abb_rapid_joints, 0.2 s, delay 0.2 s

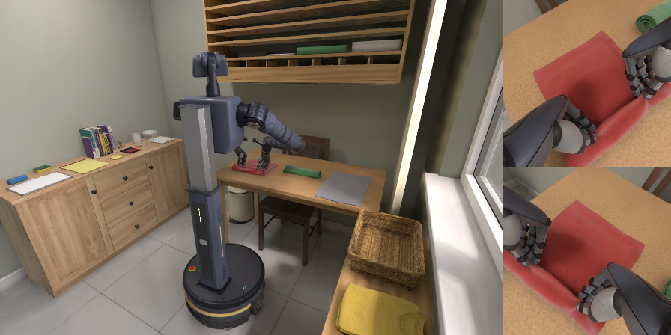R joints 47 30 -75 88 56 -64 59, 470 -52 77, -49 26 -83, 87 10 -48, 3, tips 17 34 126, 22 51 126, 4 52 126, -13 47 121, -28 49 110. L joints 74 30 -113 84 84 -42 50, 481 84 77, -53 -17 -83, -84 25 49, 0, tips 15 -35 125, 21 -51 126, 3 -48 126, -13 -47 121, -28 -48 109. Torso joints 762. Base. Camera -1065 -738 788, 83 40 -39, 42 -91 -3
T_ROB_R: MoveAbsJ [47.4,29.6,-75.2,88.1,56.0,-64.2,59.3], vmax, fine, tool0;
T_ROB_R: g_MoveTo 3.1;
T_ROB_R: Set_thumb [17.2,33.5,125.7];
T_ROB_R: Set_index [22.1,51.2,125.9];
T_ROB_R: Set_middle [4.0,52.1,126.1];
T_ROB_R: Set_ring [-12.7,47.1,121.5];
T_ROB_R: Set_little [-27.6,49.0,109.5];
T_ROB_L: MoveAbsJ [74.1,29.8,-113.3,83.6,83.9,-41.7,49.5], vmax, fine, tool0;
T_ROB_L: g_MoveTo 0.0;
T_ROB_L: Set_thumb [15.3,-35.4,125.4];
T_ROB_L: Set_index [21.3,-50.6,125.7];
T_ROB_L: Set_middle [3.3,-48.1,125.9];
T_ROB_L: Set_ring [-12.7,-47.0,121.3];
T_ROB_L: Set_little [-28.0,-48.4,109.1];
Set_torso [761.6];
Set_base [0.0,0.0,0.0];

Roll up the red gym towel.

T_ROB_R: MoveAbsJ [46.9,29.9,-75.5,89.3,52.3,-62.9,60.8], vmax, fine, tool0;
T_ROB_R: g_MoveTo 0.0;
T_ROB_R: Set_thumb [16.2,48.5,121.1];
T_ROB_R: Set_index [20.6,43.9,123.0];
T_ROB_R: Set_middle [4.2,49.2,124.1];
T_ROB_R: Set_ring [-12.7,49.0,121.9];
T_ROB_R: Set_little [-28.0,50.9,109.5];
T_ROB_L: MoveAbsJ [74.2,30.3,-114.1,85.3,78.3,-39.6,54.2], vmax, fine, tool0;
T_ROB_L: Set_thumb [16.3,-49.9,120.6];
T_ROB_L: Set_index [20.2,-44.2,123.2];
T_ROB_L: Set_middle [4.1,-45.8,124.2];
T_ROB_L: Set_ring [-12.7,-48.9,121.8];
T_ROB_L: Set_little [-28.4,-50.4,109.6];
Set_base [-0.1,0.0,0.0];
